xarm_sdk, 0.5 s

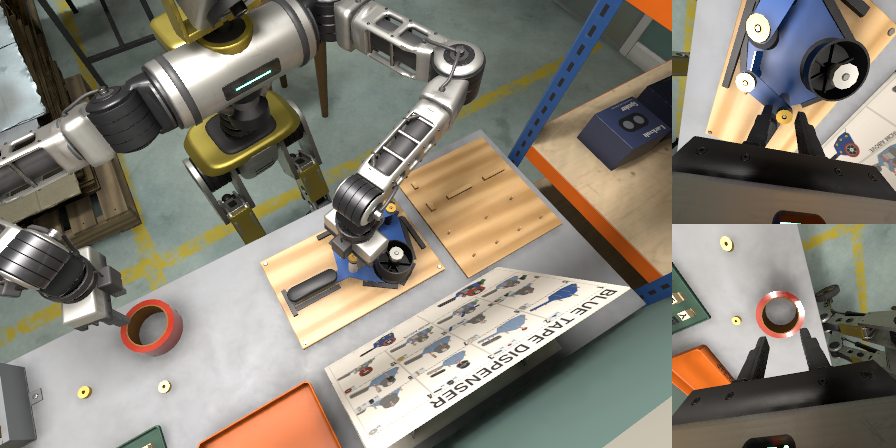R 264 -406 1004, 0 0 -100, -96 29 0, 44. L 421 -16 940, -1 -2 -100, 99 13 -1, 33. Base. Camera 653 -209 1659, -38 26 -89, 61 79 -3
right.set_servo_cartesian([264.2, -405.6, 1004.3, -179.9, -0.1, -106.7])
right.set_gripper_position(341)
left.set_servo_cartesian([420.8, -16.0, 940.4, -179.3, 1.2, 97.3])
left.set_gripper_position(253)
base.move(0.0, 0.0, 0.0)

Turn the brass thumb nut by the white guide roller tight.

right.set_servo_cartesian([264.2, -405.6, 1004.6, -179.9, -0.1, -106.7])
left.set_servo_cartesian([420.9, -15.9, 940.3, -179.0, -0.2, 164.0])
